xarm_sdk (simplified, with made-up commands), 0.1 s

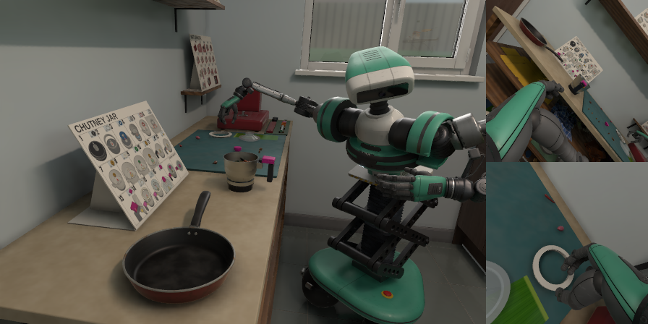R 324 -739 881, -1 1 -100, 96 -27 -1, 31, tips 15 24 124, 24 70 125, 6 70 125, -10 40 66, -21 39 60. L 378 228 904, -5 -100 -4, -100 5 2, 96, tips 15 22 118, 21 -115 119, 4 -116 120, -13 -116 117, -28 -112 96. Base. Camera 1300 718 1244, -56 -76 -32, -81 59 3
right.set_servo_cartesian([324.2, -739.2, 881.1, -179.6, -0.4, 74.6])
right.set_gripper_position(275)
right.move_thumb(15.3, 23.9, 124.1)
right.move_index(23.5, 69.6, 125.4)
right.move_middle(6.4, 70.2, 124.9)
right.move_ring(-10.5, 40.1, 66.2)
right.move_little(-21.4, 39.4, 59.7)
left.set_servo_cartesian([378.2, 227.8, 903.9, 158.0, -87.3, -71.0])
left.set_gripper_position(850)
left.move_thumb(15.5, 21.7, 117.9)
left.move_index(20.6, -114.9, 119.0)
left.move_middle(3.6, -115.5, 119.9)
left.move_ring(-12.6, -115.5, 116.7)
left.move_little(-28.3, -112.5, 96.5)
base.move(0.0, 0.0, 0.0)

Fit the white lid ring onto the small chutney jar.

right.set_gripper_position(278)
right.move_index(23.6, 69.6, 125.4)
right.move_middle(6.4, 70.2, 124.8)
right.move_ring(-10.6, 40.2, 66.2)
right.move_little(-21.0, 39.3, 59.7)
left.set_servo_cartesian([378.0, 227.6, 903.8, 158.0, -87.3, -71.0])
left.move_thumb(15.4, 21.8, 117.8)
left.move_index(21.4, -114.3, 119.1)
left.move_middle(3.6, -115.4, 119.9)
left.move_ring(-12.6, -115.6, 116.7)
left.move_little(-28.4, -112.8, 96.2)
